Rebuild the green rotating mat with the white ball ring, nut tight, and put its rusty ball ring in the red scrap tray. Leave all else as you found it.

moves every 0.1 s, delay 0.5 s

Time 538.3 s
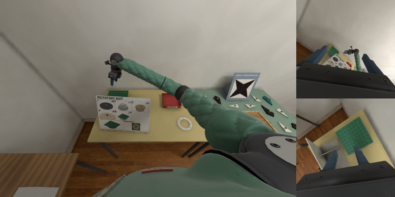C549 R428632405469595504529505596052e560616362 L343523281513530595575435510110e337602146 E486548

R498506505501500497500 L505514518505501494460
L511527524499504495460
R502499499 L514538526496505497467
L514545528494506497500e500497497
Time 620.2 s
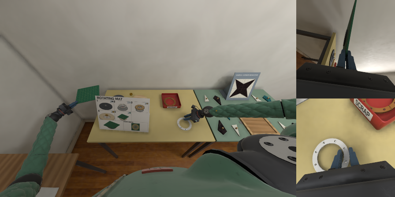C549 R583699364441579519531500595017e683566294 L331680394557500582501400500005e358653239 E486548

R499487499
R498470500
R490464507
R476472518
R465484527
R459492533
R458497534
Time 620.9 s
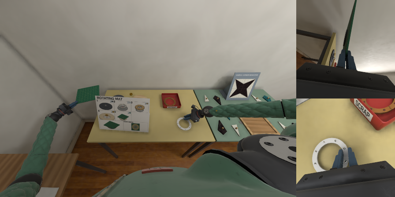C549 R583697364441579519532500595016e683565293 L331680394557500582501400500005e358653239 E486548

R458497534e476521541
R459496532e474519541
R459496531e472520540
R458497531e470519540
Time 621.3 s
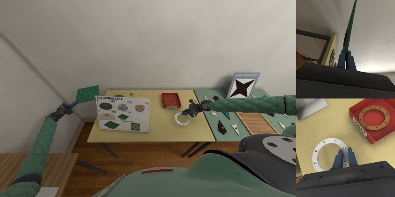C549 R574686371441579519531500595016e682565297 L331680395557500582501400500005e358653240 E486548

R458497533
R458497534
R459497533
R458497532
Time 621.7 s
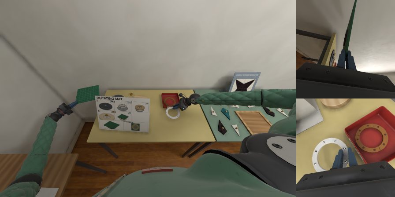C549 R554686387441579519531500595016e671575314 L332680394557501582501400500005e358653238 E486548

R458497530
R457497527e459512536
R455497525
R452498521
